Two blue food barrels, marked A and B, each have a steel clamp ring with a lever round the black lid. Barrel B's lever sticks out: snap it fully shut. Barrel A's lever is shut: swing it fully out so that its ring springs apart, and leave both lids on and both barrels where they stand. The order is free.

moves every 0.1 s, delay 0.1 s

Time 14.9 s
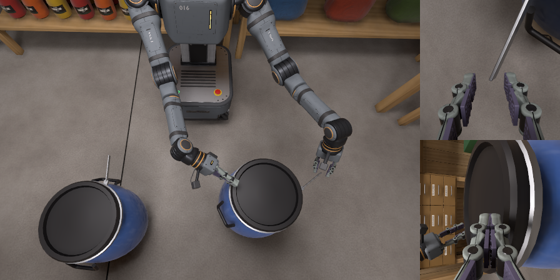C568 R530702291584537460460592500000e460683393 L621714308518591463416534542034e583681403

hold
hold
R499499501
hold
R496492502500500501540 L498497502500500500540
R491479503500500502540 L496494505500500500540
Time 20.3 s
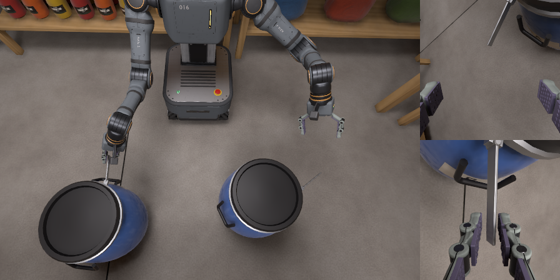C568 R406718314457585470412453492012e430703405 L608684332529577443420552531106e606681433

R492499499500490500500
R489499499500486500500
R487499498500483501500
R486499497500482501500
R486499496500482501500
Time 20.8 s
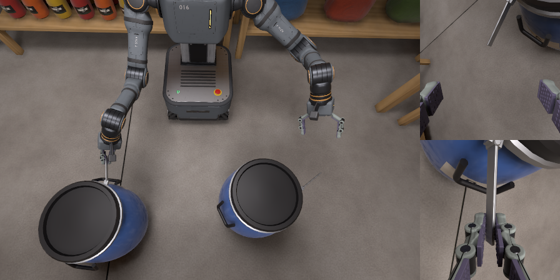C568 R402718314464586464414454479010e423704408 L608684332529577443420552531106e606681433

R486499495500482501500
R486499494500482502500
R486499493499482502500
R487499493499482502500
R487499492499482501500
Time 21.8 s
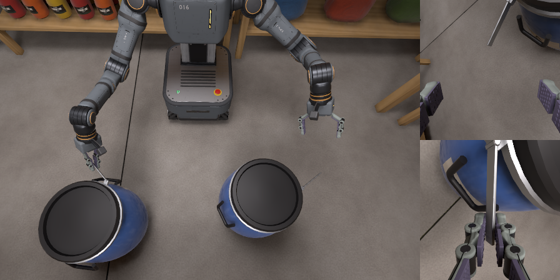C568 R391718307490586449440454434010e402698412 L608684332529577443420552531106e605681433

R493500492499488501500
R496500495499493501500
hold
hold
hold
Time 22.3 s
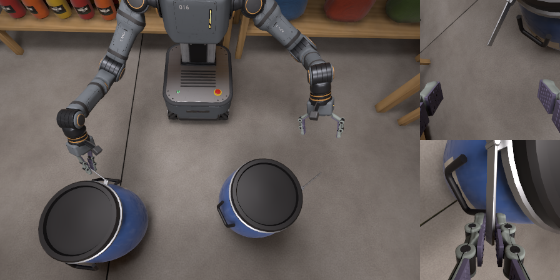C568 R389718304499586449452455425010e400695410 L608684332529577443420552531106e605681433

R498500499499498501540
R498499498499497501540
R497499497499495501540
R498496497499494501540
R498492497500491504540
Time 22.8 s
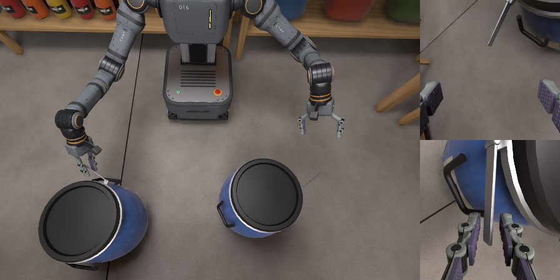C568 R388718303501585448456454423030e399695410 L608684332529577443420552531106e605681433

R499486497501489506540
R498482493502487508540
R496480487502486509536
R494485480501486509500
R493492476501486509500
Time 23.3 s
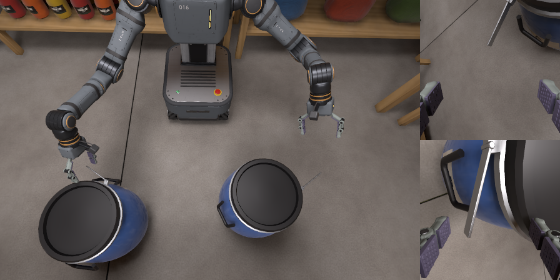C568 R387711300502587450477452415098e400690404 L608684332529577443420552531106e606681433

R493501476502486509500
R494504479502487509500
R497504486501491506500
hold
R499500499499499501500
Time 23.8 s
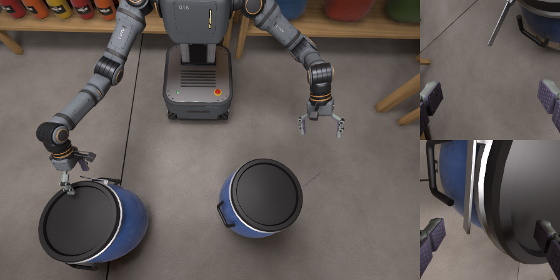C568 R384712290501589454499454411101e405679394 L608684332529577443420552531106e606681433

hold
hold
R500499501500500500460
R500499501500500500460
R500499501500500500460
hold
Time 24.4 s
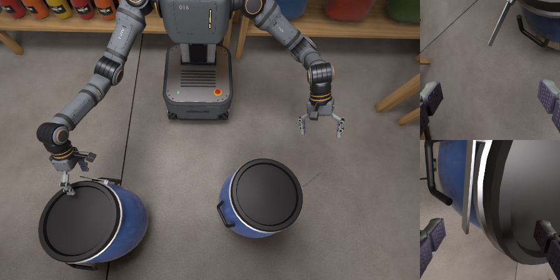C568 R384712290500588453500453412100e406679393 L608684332529577443420552531106e606681433

R500499501500500500460
R500499501500500500460
R500499501500500500472
hold
hold
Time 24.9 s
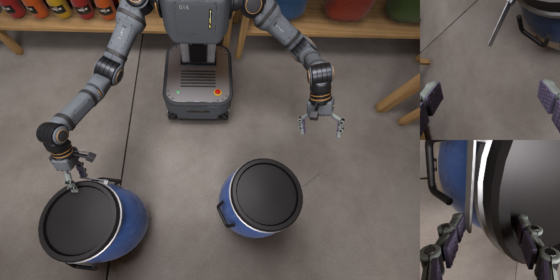C568 R384712290500589454500454411060e406679393 L608684332529577443420552531106e606681433

hold
hold
hold
R500500501497501499540
R500498502497501499540
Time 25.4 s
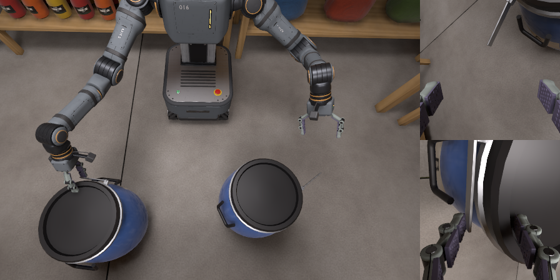C568 R384712291500589455500455411058e406678393 L608684332529577443420552531106e606681433

R500497502497501499540
R499495502497500500540
R500489503498500500533
R500482507
R501471513
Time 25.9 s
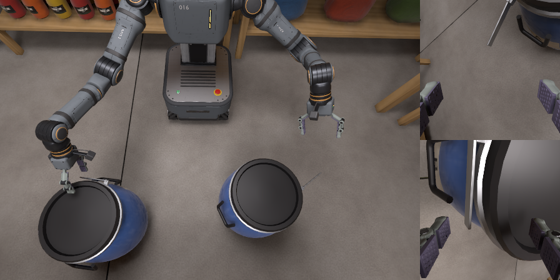C568 R384709291500588453500453412098e405680394 L608684332529577443420552531106e606681433

R503462520
R507459530
R511462540
R514469546
R516475546
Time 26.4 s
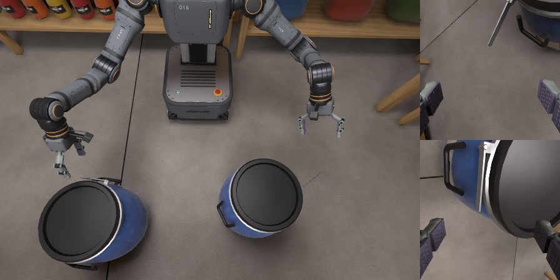C568 R387693304500588452500452412100e400683399 L608684332529577443420552531106e606681433

R514483537
R510488526
R505494514
hold
R500499502
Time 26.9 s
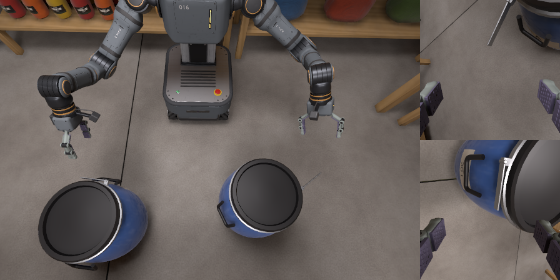C568 R392687316500588452500452412100e393687407 L608684332529577443420552531106e605681433

hold
hold
hold
hold
hold
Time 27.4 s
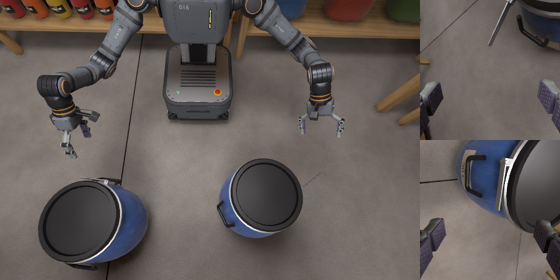C568 R392687317500588453500453412100e393687407 L608684332529577443420552531106e605681433

hold
hold
hold
hold
hold
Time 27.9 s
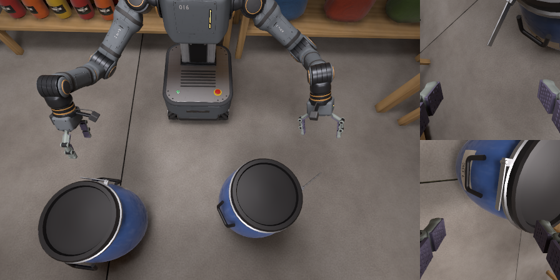C568 R392687317500588453500453412100e393687407 L608684332529577443420552531106e605681433

done
